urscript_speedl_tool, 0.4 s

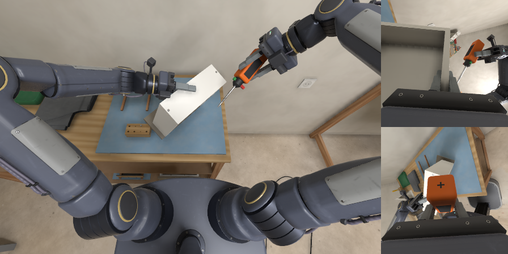R 182 357 411, -60 79 12, 75 60 -28, 42. L 3 436 404, 95 30 9, 31 -91 -28, 15. Base. Head 0 60. Camera 746, 0 87 50, 100 0 0

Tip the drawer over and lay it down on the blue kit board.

speedl(in_tool([0.072, 0.117, -0.043, -0.02, -0.09, 0.70]), a=5) # right
rq_move(182) # right
speedl(in_tool([0.022, -0.051, 0.016, 0.45, 0.57, 0.04]), a=5) # left
rq_move(254) # left
set_base([0.000, 0.000, 0.000])
set_head([0.00, 0.00])
